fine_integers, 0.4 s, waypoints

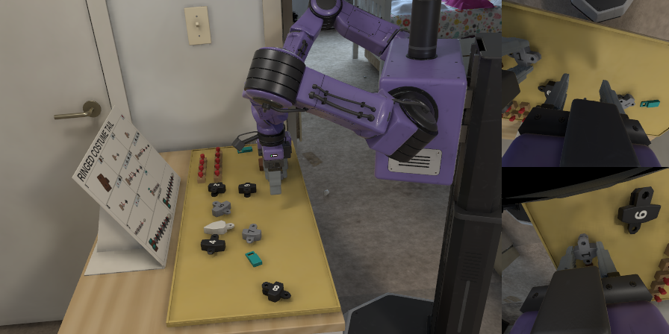R 424 -20 817, 0 0 -100, 93 37 0, 41. L 389 107 862, 0 0 -100, -38 93 0, 60. Base. Camera 55 1128 1500, 32 -82 -48, -94 -32 -8
42421,-2023,81741,-17608,-26000,7,4084,38946,10736,86154,-5996,30809,29,6016,0,0,0

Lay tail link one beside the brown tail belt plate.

43117,-3806,81319,-17603,-26019,-22,2800,38948,10735,86157,-5995,30809,30,6016,1,-1,-4
